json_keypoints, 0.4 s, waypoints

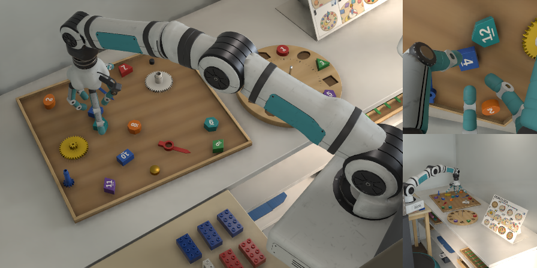R 790 113 67, 0 0 -100, 78 63 0, 41, tips 0 -29 146, 113 -36 130, 17 23 146, -17 23 146, -113 -37 129. Base. Camera -101 772 1316, 38 -48 -79, -77 -64 2
{"arm": {"points": [790.0, 113.3, 187.3, 766.2, 93.7, 67.4, 813.7, 132.1, 67.2], "thumb": [0.0, -28.6, 146.1], "index": [112.6, -36.2, 129.5], "middle": [16.8, 22.8, 146.3], "ring": [-16.8, 23.2, 146.2], "little": [-112.8, -36.6, 129.3]}, "base": [0.0, 0.0, 0.000]}

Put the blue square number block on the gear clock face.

{"arm": {"points": [792.4, 111.3, 158.8, 770.4, 91.7, 39.0, 813.4, 129.5, 38.6], "thumb": [0.0, -27.4, 145.3], "index": [112.9, -36.3, 129.3], "middle": [15.9, 22.6, 146.3], "ring": [-16.4, 22.1, 146.5], "little": [-112.8, -36.5, 129.4]}, "base": [0.1, 0.0, 0.000]}
